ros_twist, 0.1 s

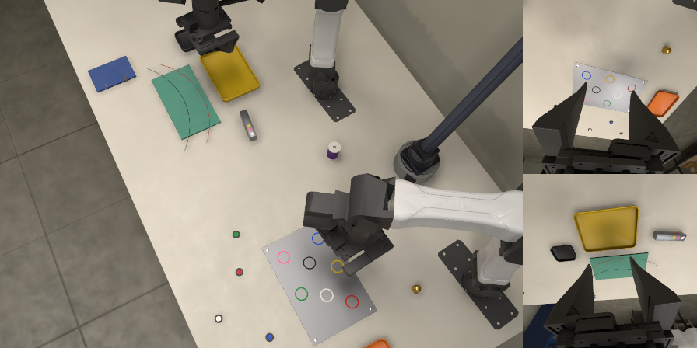R 257 -470 151, 7 -1 -100, -2 100 -1, 64. L 256 92 152, -3 1 -100, 1 100 1, 73. Camera 581 215 1085, -21 -33 -92, -85 53 0

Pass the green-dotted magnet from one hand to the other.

right_twist: {linear: {x: 0.050, y: 0.085, z: -0.018}, angular: {x: 0.02, y: -0.02, z: -0.12}}
right_gripper: {position: 0.032}
left_twist: {linear: {x: 0.005, y: -0.011, z: -0.018}, angular: {x: -0.23, y: -0.16, z: 0.17}}
left_gripper: {position: 0.031}
